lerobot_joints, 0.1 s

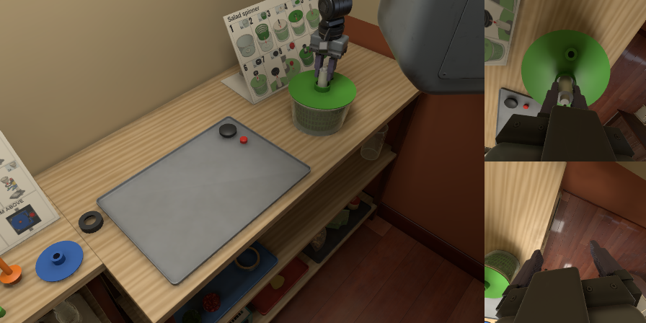R joints 21 -1 6 88 -10 -108 17, 540 -262 1102, 0 0 -100, -22 -98 0, 94. L joints 78 24 -108 86 -67 -9 120, 475 126 1056, 0 0 -100, -53 -85 0, 28. Torso joints 773. Base. Camera -506 352 1693, 70 2 -72, 0 -100 -2
{"right_j1.pos": 20.6, "right_j2.pos": -1.4, "right_j3.pos": 5.9, "right_j4.pos": 87.5, "right_j5.pos": -10.1, "right_j6.pos": -108.2, "right_j7.pos": 17.1, "right_grip.pos": 100, "left_j1.pos": 77.8, "left_j2.pos": 23.6, "left_j3.pos": -107.7, "left_j4.pos": 85.5, "left_j5.pos": -66.8, "left_j6.pos": -9.4, "left_j7.pos": 119.9, "left_grip.pos": 30, "t1.pos": 772.7, "forward.pos": 0.0, "left.pos": 0.0, "turn_left.pos": 0.0}

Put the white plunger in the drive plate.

{"right_j1.pos": 20.6, "right_j2.pos": -1.4, "right_j3.pos": 5.9, "right_j4.pos": 87.6, "right_j5.pos": -10.1, "right_j6.pos": -108.2, "right_j7.pos": 17.1, "right_grip.pos": 100, "left_j1.pos": 77.8, "left_j2.pos": 23.5, "left_j3.pos": -107.7, "left_j4.pos": 85.5, "left_j5.pos": -66.8, "left_j6.pos": -9.4, "left_j7.pos": 119.9, "left_grip.pos": 45, "t1.pos": 772.7, "forward.pos": 0.0, "left.pos": -0.1, "turn_left.pos": 0.0}
